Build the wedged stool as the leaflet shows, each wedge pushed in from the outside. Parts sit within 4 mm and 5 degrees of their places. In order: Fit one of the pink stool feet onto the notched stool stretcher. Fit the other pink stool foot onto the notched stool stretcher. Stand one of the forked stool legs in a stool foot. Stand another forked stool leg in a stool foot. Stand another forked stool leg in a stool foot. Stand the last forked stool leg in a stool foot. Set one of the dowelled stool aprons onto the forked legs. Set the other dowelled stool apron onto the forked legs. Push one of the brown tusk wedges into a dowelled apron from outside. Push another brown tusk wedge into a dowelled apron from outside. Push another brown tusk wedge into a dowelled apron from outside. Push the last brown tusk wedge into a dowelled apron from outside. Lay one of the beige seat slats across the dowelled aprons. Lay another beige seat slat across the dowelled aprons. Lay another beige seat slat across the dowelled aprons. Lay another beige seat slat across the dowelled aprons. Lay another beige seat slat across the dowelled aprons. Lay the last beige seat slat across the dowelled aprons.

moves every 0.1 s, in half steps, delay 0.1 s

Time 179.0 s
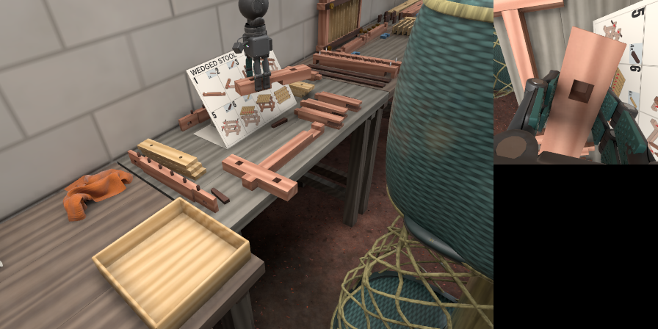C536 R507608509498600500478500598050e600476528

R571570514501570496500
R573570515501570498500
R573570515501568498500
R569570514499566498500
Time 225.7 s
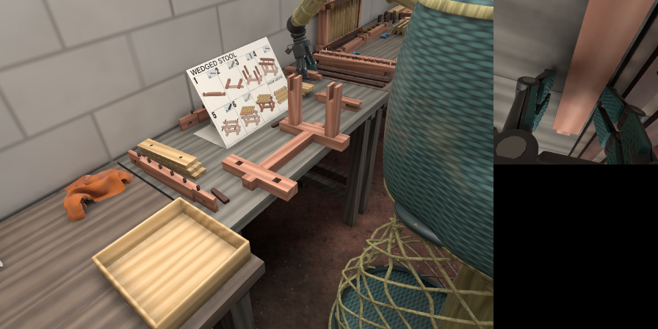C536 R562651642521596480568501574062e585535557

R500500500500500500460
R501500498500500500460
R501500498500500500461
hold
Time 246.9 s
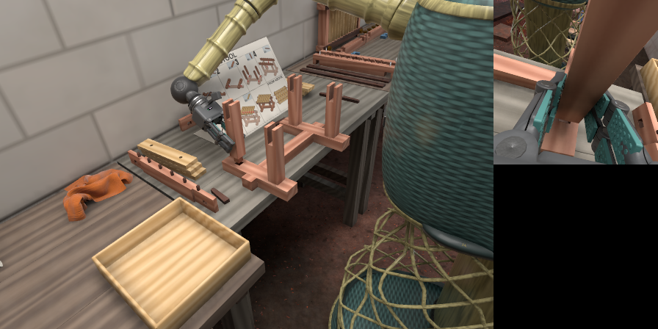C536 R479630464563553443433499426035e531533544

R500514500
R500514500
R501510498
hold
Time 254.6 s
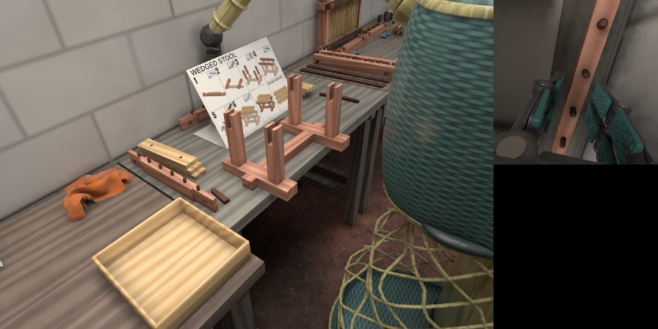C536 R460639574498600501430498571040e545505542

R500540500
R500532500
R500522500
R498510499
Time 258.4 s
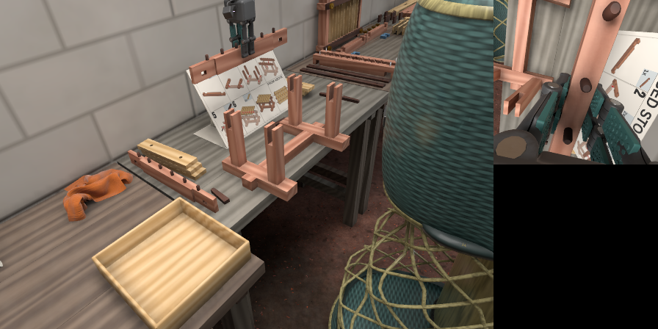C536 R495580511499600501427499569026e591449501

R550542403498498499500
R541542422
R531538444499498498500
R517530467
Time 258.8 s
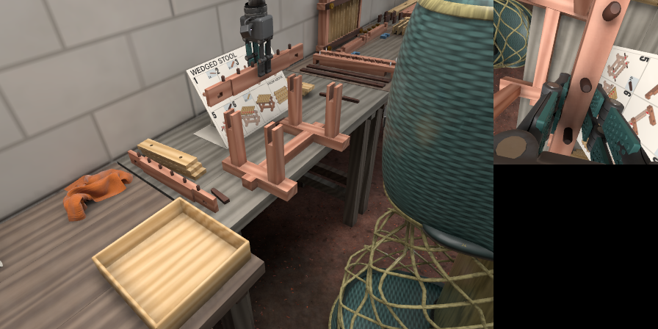C536 R505589493499600501427499568026e590447492

R505520487
R503510497
hold
hold
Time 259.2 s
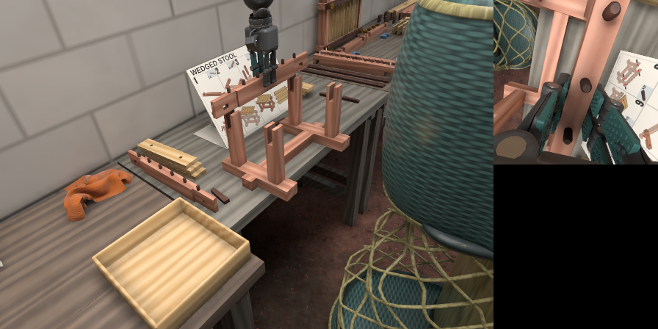C536 R507593490500600500427500568026e588447492

hold
R499498498499500502500
R499500498
R501504498
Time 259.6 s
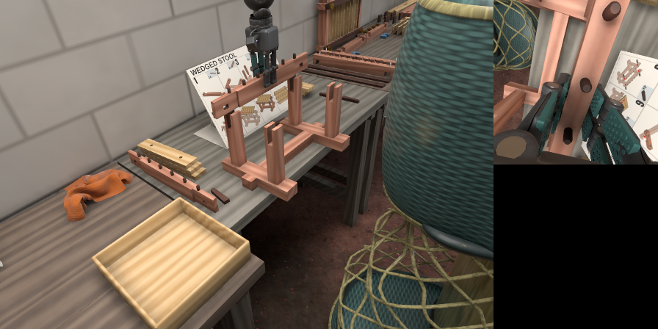C536 R507593490500600500427500568026e588447492

R501508498
R499510498
R500510500
R500506500
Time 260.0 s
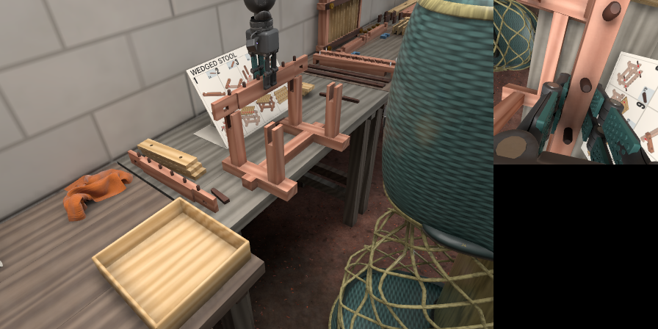C536 R507596489500600500426500568026e586448492

hold
hold
hold
R500506500
R500514500
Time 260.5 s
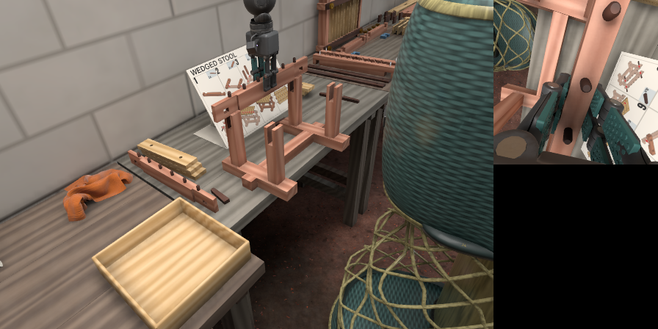C536 R507597489500600500426500568026e585448492

R501526498
R501534498
R501536498
R501532498
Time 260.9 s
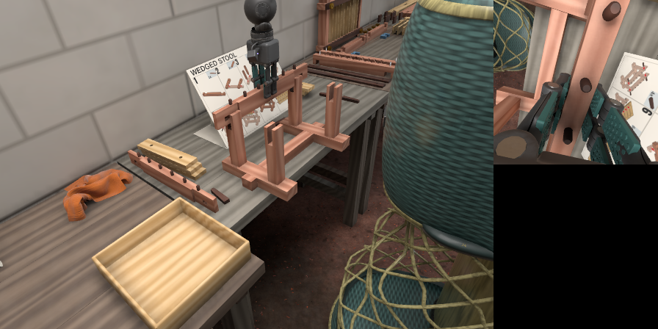C536 R506605489500600500427500568026e579450492

R502522501
R502512501
R501504498
hold
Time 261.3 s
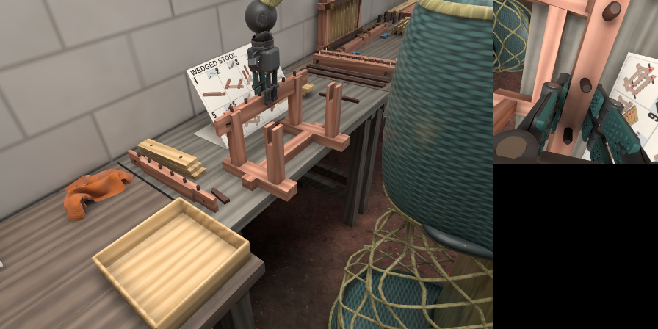C536 R507608489499600500427499568026e575452492

hold
hold
R500498500500500500524
hold
hold
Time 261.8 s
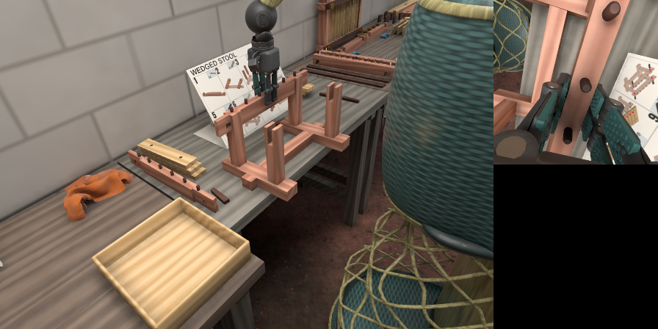C536 R507608489499600500427499568040e576452492

hold
hold
hold
R501492498
R501482498
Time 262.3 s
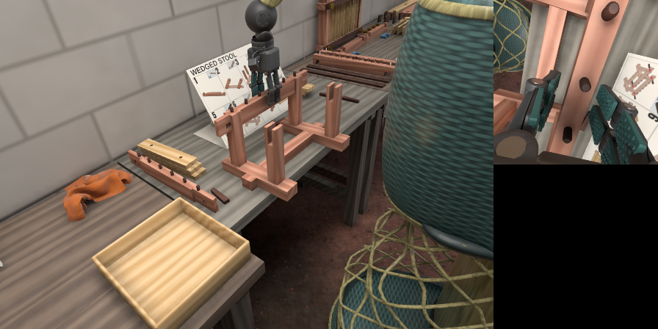C536 R507607489499600500427500568050e576451492

R498466499
R496452499
R493442496502496501500
R484438492502490499500
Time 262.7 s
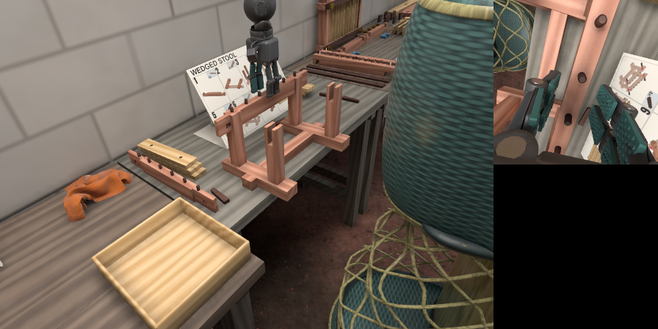C536 R506597489499600501426499567050e584448492

R457446481506476493500
R431458472510462492500
R406472463515450491500
R396480456517442490500
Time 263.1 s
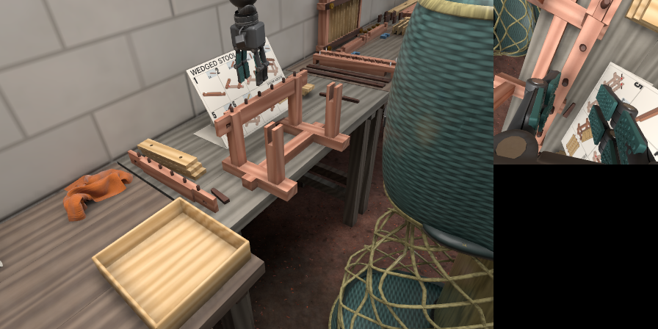C536 R490587482503599510408499540050e579449488

R390490453519438492500
R388500454519436497500
R389520457519438499500
R395538458518442501500
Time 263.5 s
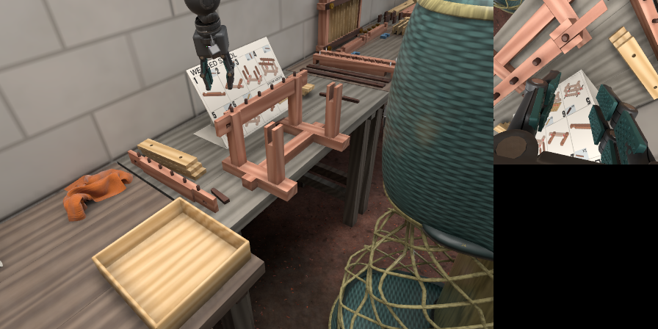C536 R469587473500597524400500500050e560457480

R405558461518448503500
R414574465515452504500
R418584466513454505500
R416590466513454507500
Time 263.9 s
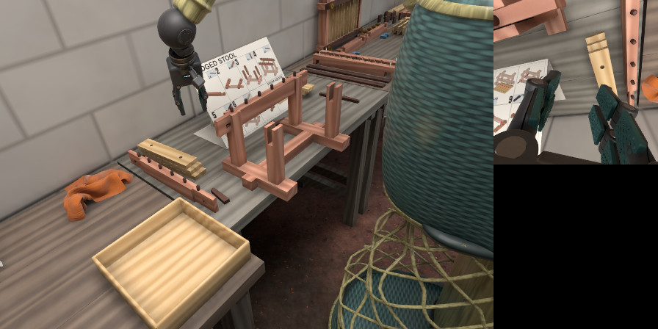C536 R449602465488594533407501463050e542468469

R418594464512454509500
R420592465512454511500e429568478
R428582469510458511500e436570516
R440574476506466508500e446566525
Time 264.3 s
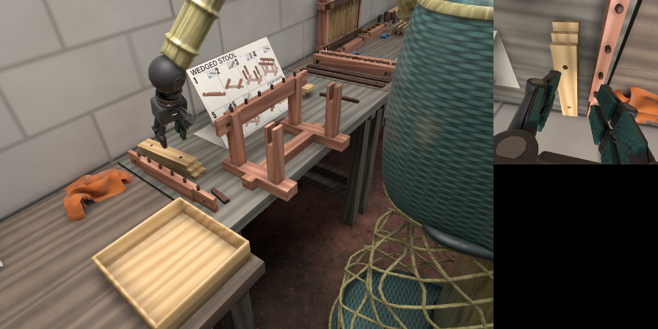C536 R431621457472589535424501435050e526483465

R457554483504476507500e461550523
R473532485502484507500e477530509
R489514493501490504500
hold
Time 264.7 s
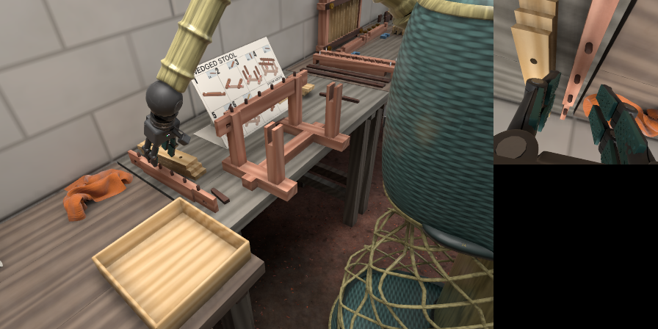C536 R424629454464587533434501425050e520491467

R501500502
hold
hold
R500500500
hold
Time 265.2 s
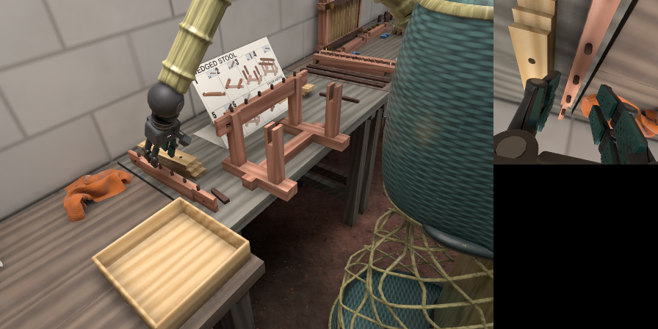C536 R424629454464587533434501425050e520491467

R501502502
hold
R500500500
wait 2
R501504498
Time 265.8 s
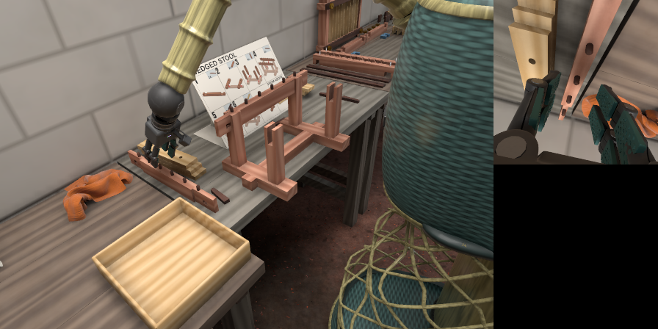C536 R424630455464587533434501425050e520491467

R502514499
R502530499e486522515
R501542498e478536529
R500552500e475540516
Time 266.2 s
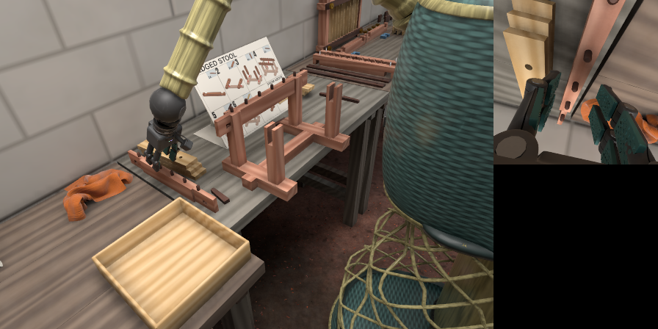C536 R424636454464587533434501425050e517496470

R500554500e476540514
R503550497e477542525
R500540500e483534518
R499526502
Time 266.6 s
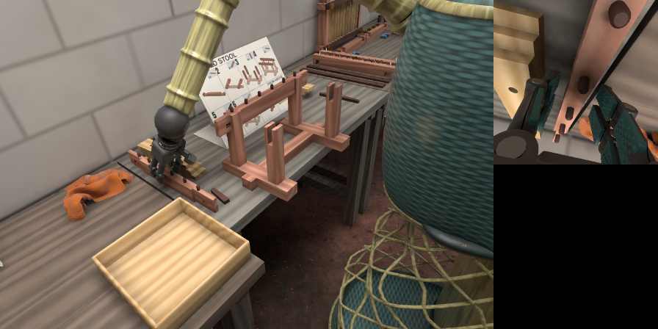C536 R424647454464587533434501425050e512504474

R500512500
R501502498
hold
R500500500498500499460
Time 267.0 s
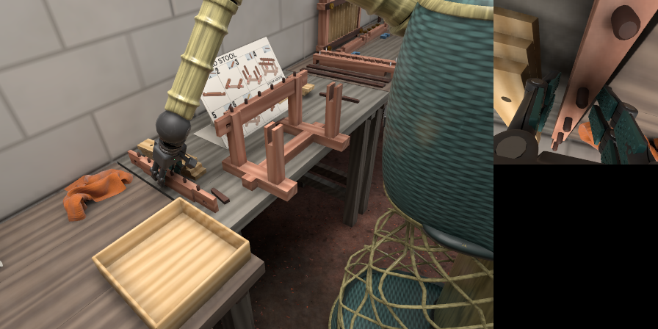C536 R424648454464587533434501425050e511505473

R500500500498500499460
R500500500500500500460
R501500498500500500475
hold
hold
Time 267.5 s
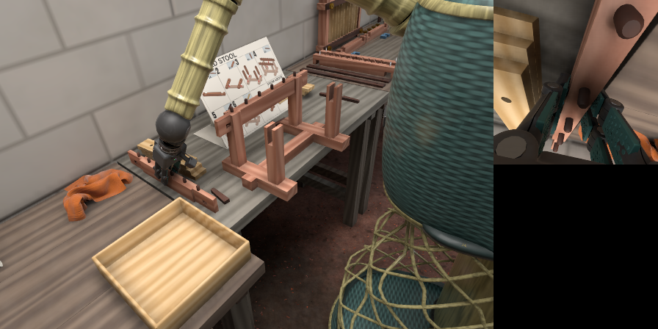C536 R424648454464588532434500425026e511505474

R500492500
R500482500
R500462500
R502444501500502500500
R508428500500504500500e529458516
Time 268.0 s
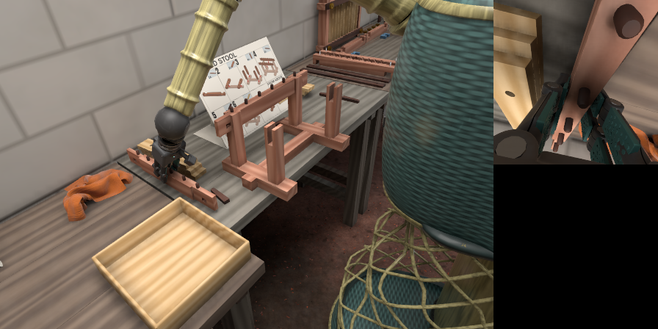C536 R424643454464588532434500425026e514501475

R516418502500508500500e535450517
R532410504500514500500e543440511
R548404504500520500500e552430505
R563402504500524500500e559428503
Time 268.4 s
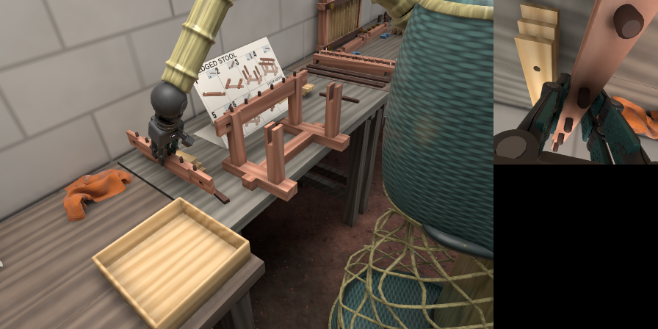C536 R430625455466588535428500431026e524487477

R568398507501528498500e565426503
R570396508501530498500e570428502
R571398506502530499500e572432502
R573400506502530499500
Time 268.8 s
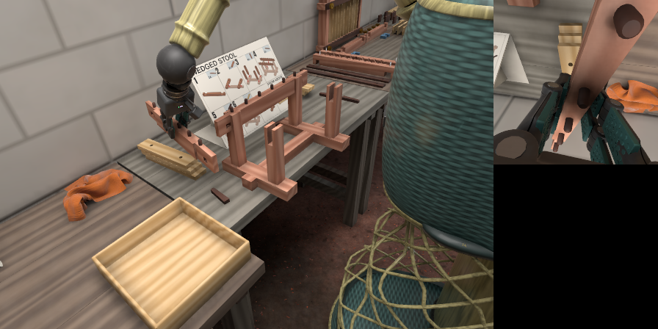C536 R446601457475587542414500449026e539472478

R577404507500532500500
R585414508500536500500
R597428509501540498500e573450496
R607450509501544498500e567456495
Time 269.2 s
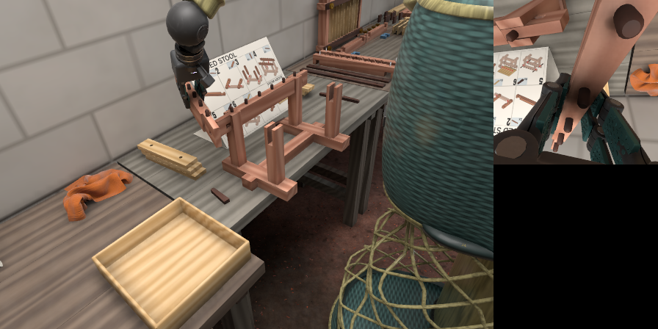C536 R465582458486588546404499473026e556459478

R615472509501548498500e563460487
R619488510501550498500e558466482
R621496511501550498500e555470485
R619504510501550498500e553474487
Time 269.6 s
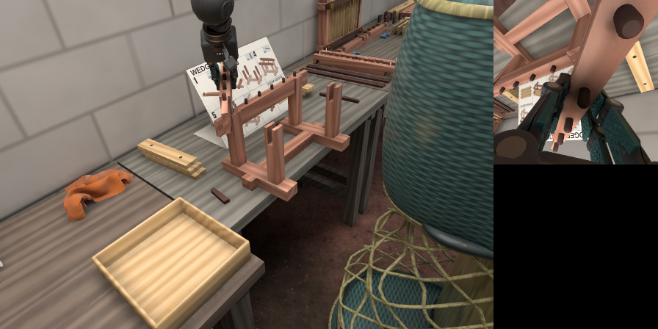C536 R490579461504588548400499509026e570451475

R621510511501552498500e551478488
R619516510501552498500e539488527
R618522508500550500500e525500571
R611532510501546498500e516506574
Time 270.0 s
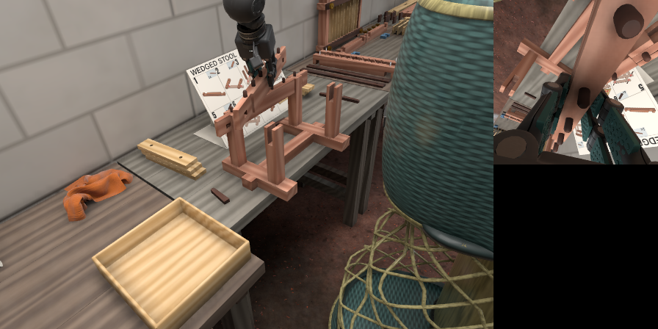C536 R513581463519588544409499541026e579448481

R600536512499542498500e510510567
R581536505499534498500e500514562
R558534501501524498500e493512535
R531528502501514498500
